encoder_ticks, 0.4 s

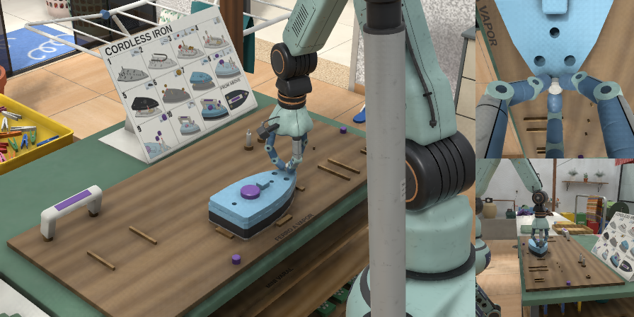R joints 18 16 126 4 31 10, 354 -122 91, 1 -1 -100, 85 -53 2, 12, tips 0 -13 146, 12 7 146, -13 7 146. Torso joints 281. Base. Camera -476 990 912, 57 -65 -50, -75 -66 0
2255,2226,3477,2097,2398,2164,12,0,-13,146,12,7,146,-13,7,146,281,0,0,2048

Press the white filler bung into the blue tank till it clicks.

2255,2243,3478,2100,2381,2161,0,0,3,137,-8,-5,133,7,-5,133,281,0,0,2048
